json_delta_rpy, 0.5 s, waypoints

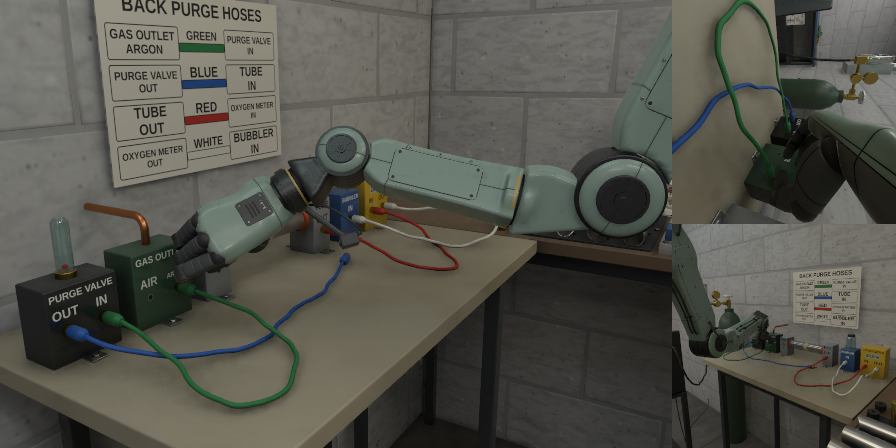R 651 382 933, 78 12 -62, -16 99 0, 10, tips 23 36 128, 24 77 131, 8 52 90, -13 48 80. Base. Camera -36 832 1207, 66 -71 -25, -73 -68 -1

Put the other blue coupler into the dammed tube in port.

{"arm": {"position": {"x": 1.2, "y": -72.7, "z": 25.9}, "rotation": {"roll": 0.0, "pitch": 0.2, "yaw": -15.4}, "thumb": {"thumb_x": 0.0, "thumb_y": -0.2, "thumb_z": 0.0}, "index": {"index_x": 0.0, "index_y": -0.2, "index_z": 0.0}, "middle": {"middle_x": -0.3, "middle_y": 0.1, "middle_z": -0.4}, "ring": {"ring_x": 0.0, "ring_y": 0.0, "ring_z": 0.1}}}
